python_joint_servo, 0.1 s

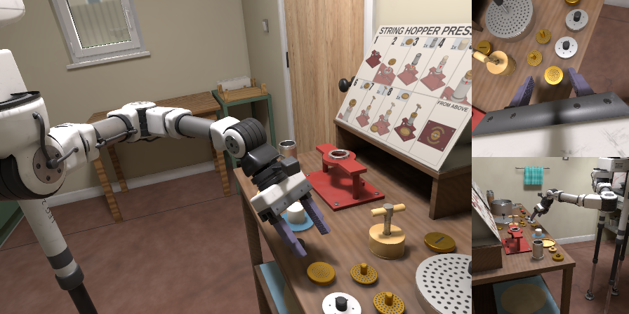R joints -78 84 95 128 99 52 -1, 697 -11 80, 41 -46 -79, -75 -66 -1, 68. Torso joints 672. Base. Camera 593 -474 467, -2 92 -40, 99 -5 -15
arm.servo_j([-1.367, 1.461, 1.652, 2.231, 1.726, 0.914, -0.019])
arm.gripper.move(0.068)
torso.move(0.672)
base.move(0.000, 0.000, 0.000)

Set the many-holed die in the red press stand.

arm.servo_j([-1.347, 1.429, 1.706, 2.213, 1.793, 0.889, -0.033])
